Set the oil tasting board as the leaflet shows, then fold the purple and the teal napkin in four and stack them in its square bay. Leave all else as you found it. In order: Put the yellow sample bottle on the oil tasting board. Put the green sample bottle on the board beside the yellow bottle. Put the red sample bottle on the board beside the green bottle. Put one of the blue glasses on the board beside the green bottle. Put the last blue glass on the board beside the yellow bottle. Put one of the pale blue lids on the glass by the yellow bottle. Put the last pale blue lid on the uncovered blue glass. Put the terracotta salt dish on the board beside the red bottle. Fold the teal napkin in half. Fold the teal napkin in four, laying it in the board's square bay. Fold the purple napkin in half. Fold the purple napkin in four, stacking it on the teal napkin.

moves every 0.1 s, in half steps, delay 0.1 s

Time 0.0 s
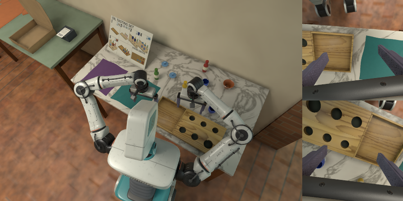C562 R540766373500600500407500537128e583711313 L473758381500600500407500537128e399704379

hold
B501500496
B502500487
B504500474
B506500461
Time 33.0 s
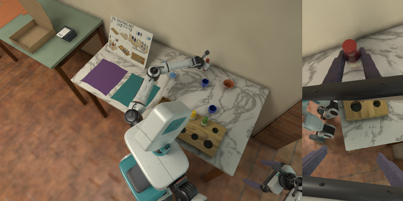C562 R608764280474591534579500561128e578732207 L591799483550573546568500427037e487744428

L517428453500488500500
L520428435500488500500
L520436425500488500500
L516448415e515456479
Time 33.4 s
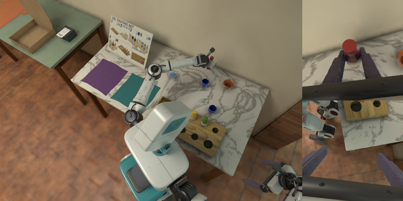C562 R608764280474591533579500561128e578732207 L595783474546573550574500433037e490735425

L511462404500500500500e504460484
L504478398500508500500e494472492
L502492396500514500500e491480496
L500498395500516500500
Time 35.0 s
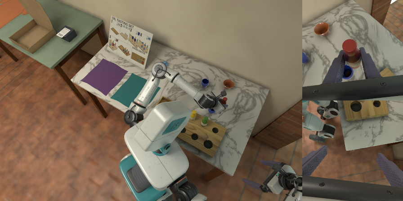C562 R608764280474591534579500561128e578732207 L596774380561573530544500410037e499717410

L493508400500514500500e532490460
L489516419
L485526449498500500500
L488524474498496500500
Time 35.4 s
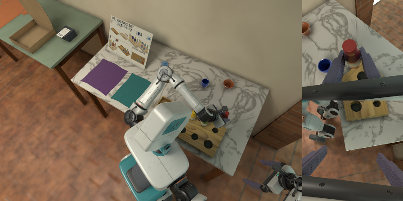C562 R608764280474591533579500561128e578732207 L594776359564573525536500407037e506715402

hold
L498502500
hold
hold
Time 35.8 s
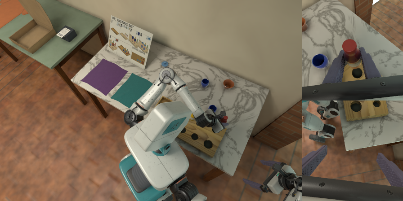C562 R608764280474591534579500561128e578732207 L592779356564573525537499407037e508715400

L493518496500496500500
L483536492500490500500
L481546491502488500500
L483546494502490500500
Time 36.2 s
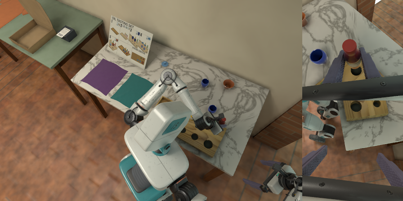C562 R608764280474591534579500561128e578732207 L590785355562573528542500409037e510716398

L489540495500492500500
L493532496
L497528497500498502500e508506494
L498526500
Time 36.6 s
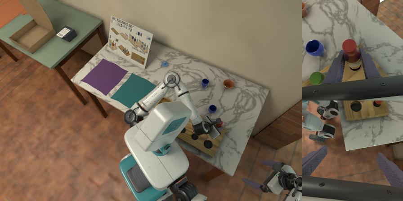C562 R608764280474591534579500561128e578732207 L588793354561573531546500411037e514720396

L500524500
L498526500
L498526500
L500524500
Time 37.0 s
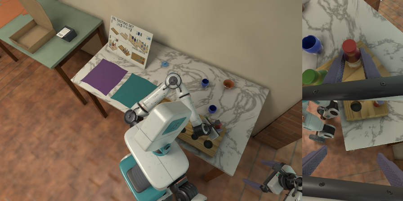C562 R608764280474591534579500561128e578732207 L588799354560573532546500411037e516722395

L500514500
hold
hold
L500502500500500500516
hold
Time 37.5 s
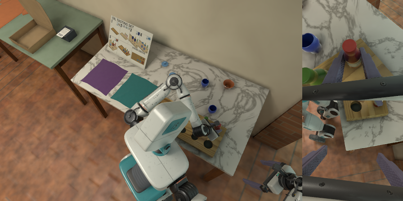C562 R608764280474591534579500561128e578732207 L588802354560573532547500411037e517724395

hold
hold
hold
hold
L500486500
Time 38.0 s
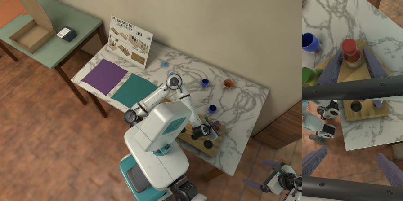C562 R608764280474591534579500561128e578732207 L588802354560573532547500411053e517724395

L498464500
L496440499
L495424497e475458502
L496416499e471456501
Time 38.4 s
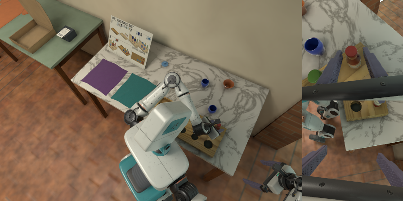C562 R608764280474591534579500561128e578732207 L587792353560573532546500411053e515720395

L497414503500500502500e470462503
L498434526496500509529
L499468564489498520500
L501494591485498527500
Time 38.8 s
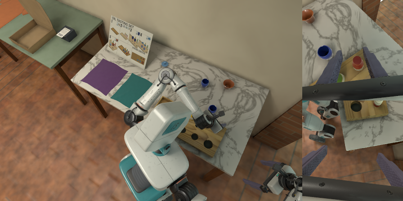C562 R608764280474591534579500561128e578732207 L586776357556577530546500411053e508712397

L503506599482500531500
L502518593482500531500
L499536582484498531500
L497556565486498532500
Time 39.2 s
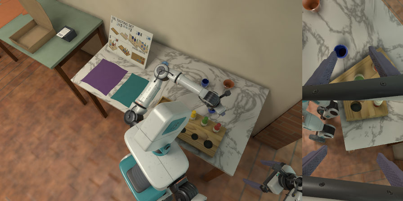C562 R608764280474591534579500561128e578732207 L587779378536591518547499412082e502719409

L497574549485498529500
L498574534488498526500
L498560524491500519500
L497536512495500511500
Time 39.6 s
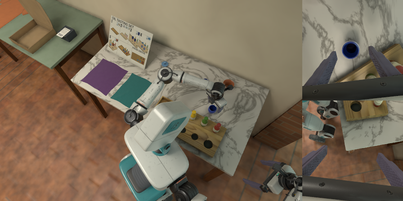C562 R608764280474591534579500561128e578732207 L586794388515599508548500413082e506729411

L499514506
hold
hold
L498514500500500498493
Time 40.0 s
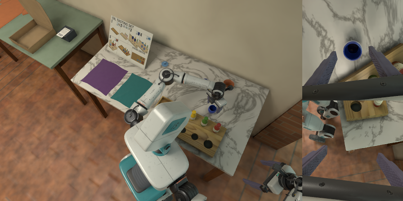C562 R608764280474591534579500561128e578732207 L586797389512599507548500413082e508732411

L498530500
L500542502
L502544500
L502538500500500500496
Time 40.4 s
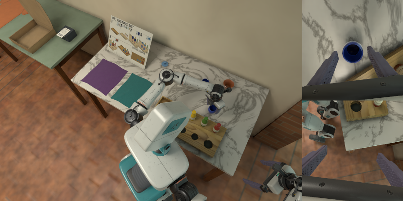C562 R608764280474591534579500561128e578732207 L586804390512599507549500413075e507735412

L502530500
L502518500
hold
hold
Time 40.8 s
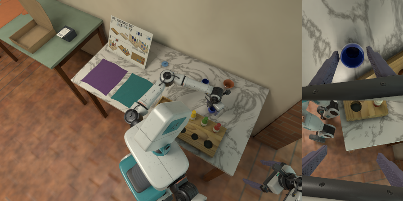C562 R608764280474591534579500561128e578732207 L586810390512599507548500413071e508738413

L500498500500500500493
hold
L500500500498500500493
hold
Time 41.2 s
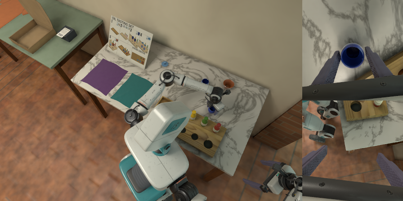C562 R608764280474591534579500561128e578732207 L586810390512599507548500413057e508738413

L500500500500500500493
hold
L500496500
L500478500
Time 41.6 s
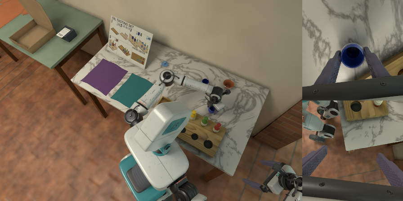C562 R608764280474591534579500561128e578732207 L586810390512599507549500413057e508738413

L499456498
L497440495500504500500
L494432492500508500500
L488420483500514500500e492458492
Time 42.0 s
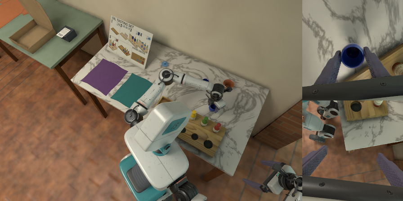C562 R608764280474591534579500561128e578732207 L586799389513599506547500412057e507734412

L479410474500522500500e490454491
L473406465500530500500e485456492
L467412457500532502500
L456428442500534502500
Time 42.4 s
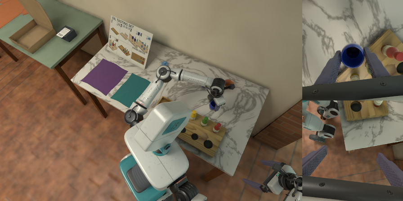C562 R608764280474591534579500561128e578732207 L581779383514599504529500404057e504725411

L445448427500536500500
L439472420500534500500
L436490417500532502500
L436510417500532502500
